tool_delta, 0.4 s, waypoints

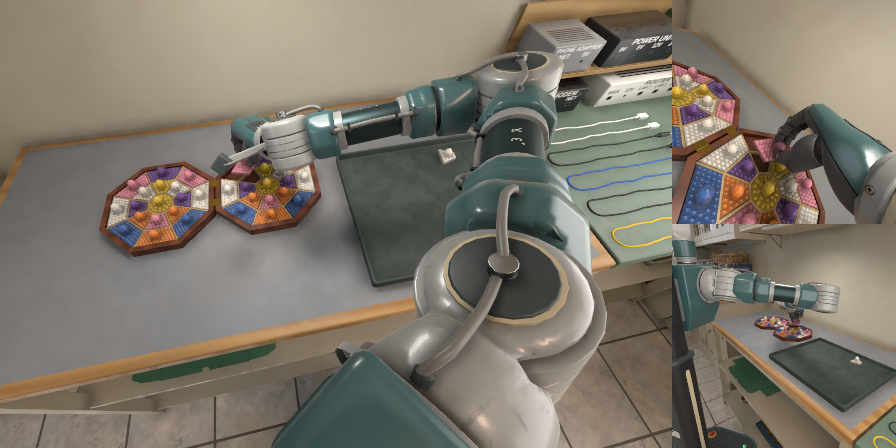R -191 466 469, -27 94 22, -51 -33 79, 9, tips 16 34 124, 24 58 125, 7 58 125, -10 43 56, -22 42 51. Base. Head -46 57. Camera 1344, 0 84 54, 100 0 0

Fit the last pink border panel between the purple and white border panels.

R517527516497501526491t501512497i499495499m499491496r500500500l501499501 E500500
